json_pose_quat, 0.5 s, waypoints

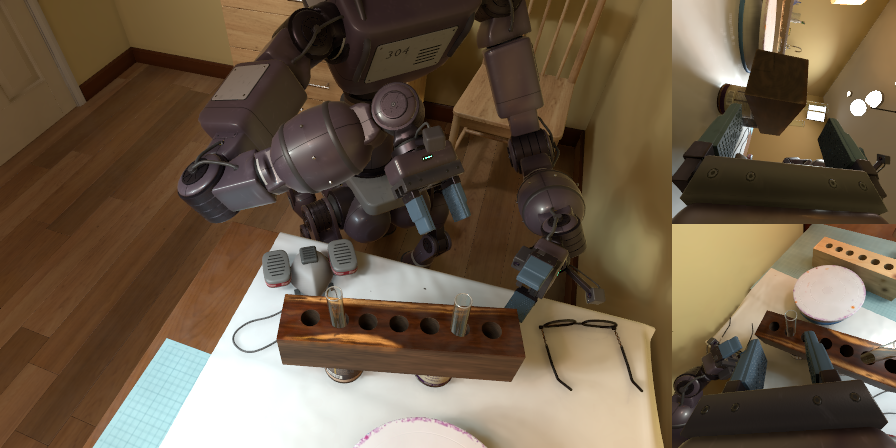R 704 -228 329, 83 0 -55, -1 -100 0, 48. L 779 -82 134, 43 -90 -2, 1 -1 100, 94. Camera 1074 -549 841, -62 26 -74, 41 91 -3
{"right": {"position": [0.704, -0.228, 0.329], "rotation": [0.000, -0.881, 0.004, -0.473], "gripper": 0.048}, "left": {"position": [0.779, -0.082, 0.134], "rotation": [0.684, 0.695, 0.158, 0.156], "gripper": 0.094}}

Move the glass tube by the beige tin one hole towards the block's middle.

{"right": {"rotation": [0.000, -0.880, 0.004, -0.474]}, "left": {"position": [0.768, -0.057, 0.172], "rotation": [0.685, 0.694, 0.157, 0.156]}}
